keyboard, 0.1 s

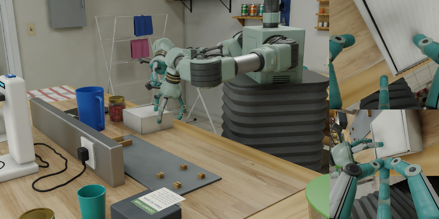R -47 347 1636, -13 57 -81, 30 80 52, 0, tips 0 -7 146, 7 4 147, -6 4 147. L -11 443 1457, -22 96 15, -60 -26 75, 103, tips 0 59 147, 52 -30 146, -52 -30 147. Base. Camera 508, -1 28 96, 100 3 0

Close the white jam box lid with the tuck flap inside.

R> middle -2 0 0 L> thumb 0 0 1
